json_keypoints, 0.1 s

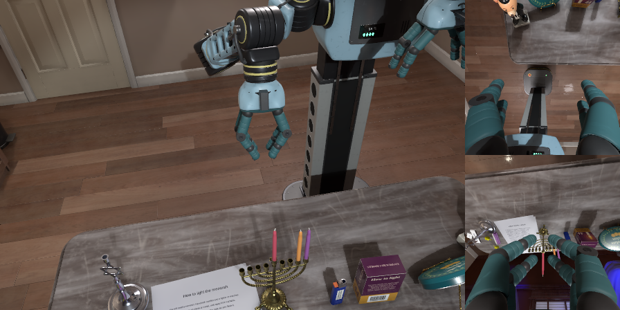R 523 -430 1140, 30 -5 -95, 8 100 -2, 16, tips 19 -16 131, 19 16 131, -19 16 131, -19 -16 131. L 432 -67 1223, 0 0 -100, 0 -100 0, 112, tips 19 66 131, 19 -66 131, -19 -66 131, -19 66 131. Camera 1060 -533 1609, -75 6 -66, 14 99 -7
{"right": {"points": [487.8, -424.3, 1254.6, 521.9, -447.8, 1140.5, 524.9, -411.8, 1139.7], "thumb": [18.6, -16.2, 131.2], "index": [18.6, 16.1, 131.0], "middle": [-18.6, 16.1, 131.1], "ring": [-18.6, -15.9, 131.4]}, "left": {"points": [432.3, -67.1, 1342.6, 432.1, -132.7, 1222.5, 432.0, -1.0, 1222.7], "thumb": [18.6, 66.1, 131.0], "index": [18.6, -66.1, 131.0], "middle": [-18.6, -66.1, 131.0], "ring": [-18.6, 66.1, 131.0]}}

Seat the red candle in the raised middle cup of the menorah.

{"done": true}
